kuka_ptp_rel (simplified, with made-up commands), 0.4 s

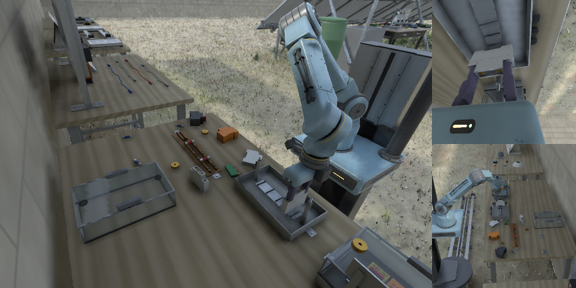R joints 18 45 61 110 -67 65 -41, 500 188 91, 1 1 -100, -100 -1 -1, 44. Torso joints 509. Base. Camera 955 434 524, -46 -69 -56, -85 53 5

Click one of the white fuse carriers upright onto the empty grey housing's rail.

PTP_REL {A1 -0.77, A2 0.61, A3 -0.66, A4 -0.17, A5 -0.01, A6 0.11, A7 0.67}
GRIP(34.6)
